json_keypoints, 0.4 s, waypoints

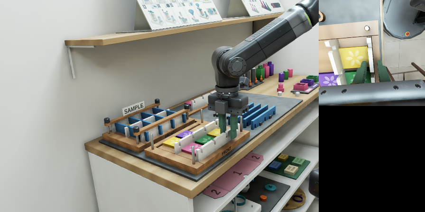R 272 357 55, 0 0 -100, -92 -38 0, 24. Base. Camera -386 845 414, 88 -36 -30, -40 -91 -9
{"arm": {"points": [272.0, 357.1, 175.4, 292.7, 365.0, 55.4, 251.7, 348.2, 55.4]}, "base": [0.0, 0.0, 0.000]}

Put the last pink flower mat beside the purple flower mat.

{"arm": {"points": [283.2, 353.5, 204.3, 303.9, 361.5, 84.3, 262.9, 344.7, 84.3]}, "base": [0.0, 0.1, 0.000]}
